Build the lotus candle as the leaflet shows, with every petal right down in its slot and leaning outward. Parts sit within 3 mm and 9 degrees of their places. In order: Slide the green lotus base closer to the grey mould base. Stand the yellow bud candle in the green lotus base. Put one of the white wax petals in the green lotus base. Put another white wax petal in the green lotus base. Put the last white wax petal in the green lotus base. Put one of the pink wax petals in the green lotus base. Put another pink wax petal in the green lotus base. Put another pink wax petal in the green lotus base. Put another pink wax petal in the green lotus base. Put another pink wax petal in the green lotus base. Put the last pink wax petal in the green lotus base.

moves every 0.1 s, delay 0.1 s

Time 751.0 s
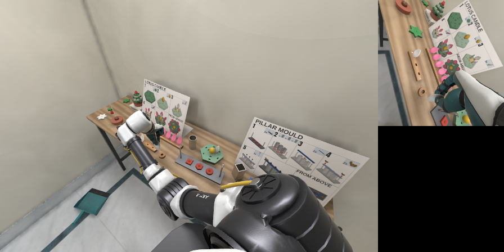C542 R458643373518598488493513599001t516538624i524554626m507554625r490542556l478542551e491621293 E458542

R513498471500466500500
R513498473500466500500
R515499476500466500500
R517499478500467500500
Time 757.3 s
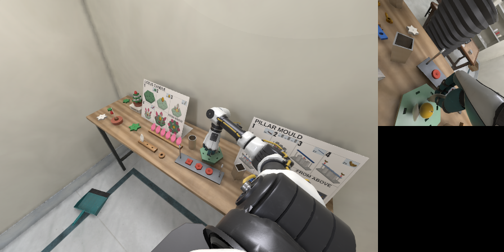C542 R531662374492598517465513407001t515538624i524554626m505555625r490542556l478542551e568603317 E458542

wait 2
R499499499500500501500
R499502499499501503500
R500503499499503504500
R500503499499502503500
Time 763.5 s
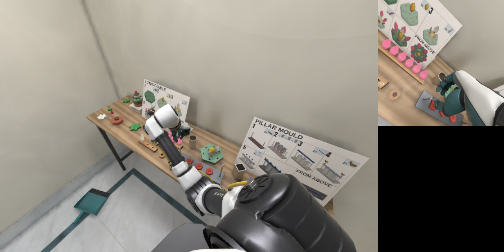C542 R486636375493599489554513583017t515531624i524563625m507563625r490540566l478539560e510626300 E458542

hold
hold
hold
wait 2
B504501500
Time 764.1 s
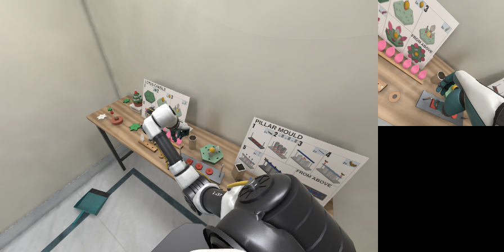C542 R485635375493599490556513582017t515531624i524563625m507563625r490540566l478539560e509625300 E458542

B510504500
R498499500 B517507499
B524509499
B530511499
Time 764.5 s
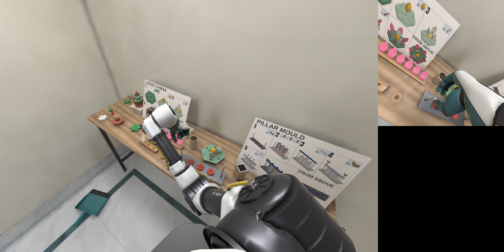C542 R484635376492599490556513582017t515531624i524563625m507563625r490540566l478539560e506625302 E458542

B536513499
B539515499
B543516499
B545517499
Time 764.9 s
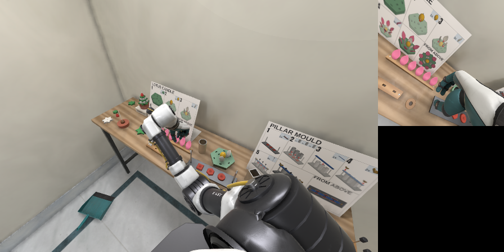C542 R485635375493599490556513582017t515531624i524563625m507563625r490540566l478539560e506625302 E458542

B546517499
B547517499
B546517499
B543516499
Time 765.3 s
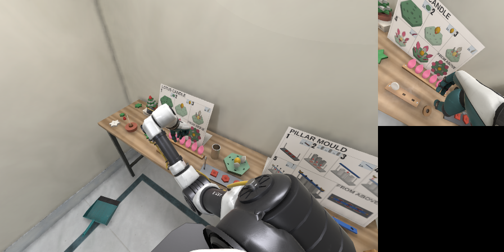C542 R485635375493599490556513582017t515531624i524563625m507563625r490540566l478539560e507625302 E458542

B541515499
B536514499
B531512499
B525509499
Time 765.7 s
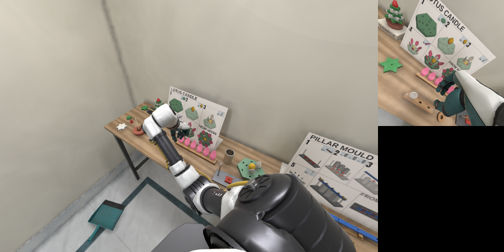C543 R486635375493599489556513582017t515531624i524563625m507563625r490540566l478539560e509626300 E458542

B519507500
B512505500
hold
hold
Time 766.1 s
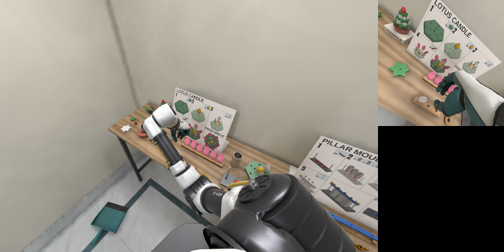C543 R486635375493599489556513582017t515531624i524563625m507563625r490540566l478539560e511626300 E458542

hold
hold
hold
hold
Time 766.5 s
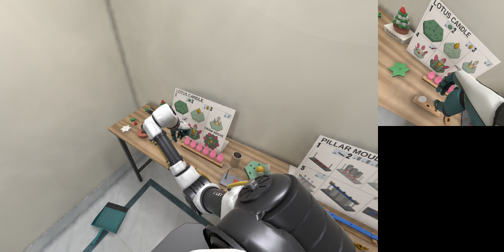C542 R485635376493599490556513582017t515531624i524563625m507563625r490540566l478539560e508625301 E458542

hold
hold
hold
R501504499
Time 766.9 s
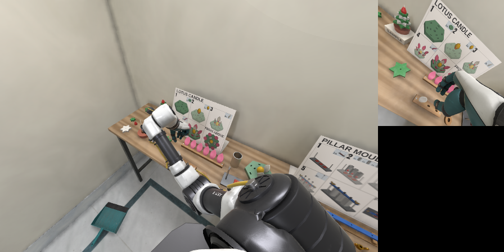C542 R485635375493599489556513582017t515531624i524563625m507563625r490540566l478539560e509625300 E458542

R501513500
R501526502
R502536503
R501543501
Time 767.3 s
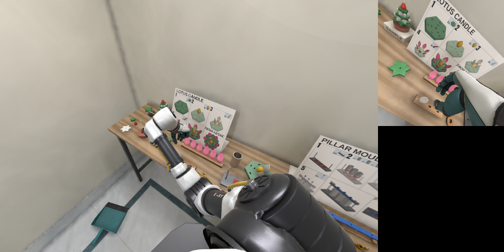C542 R485644376493599489556513582017t515531624i524563625m507563625r490540566l478539560e512628298 E458542

R500542499
R498535497
R498526496
R498517496
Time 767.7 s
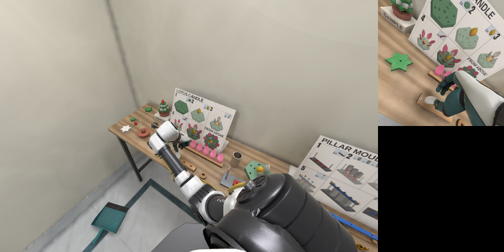C542 R485661376493599489556513582017t515531624i524563625m507563625r490540566l478539560e514630293 E458542

R499511496
R499506498
R499503498
hold
